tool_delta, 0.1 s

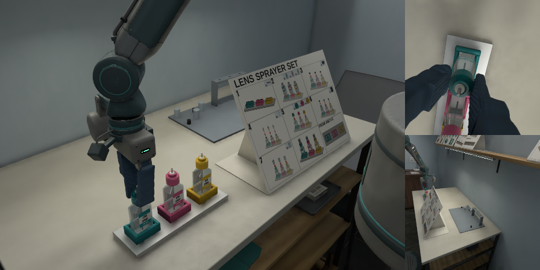R -138 421 537, 0 100 1, -64 -1 77, 28. Base. Camera 532, 0 48 88, 100 1 0

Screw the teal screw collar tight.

R498500499501500513491 B500500500
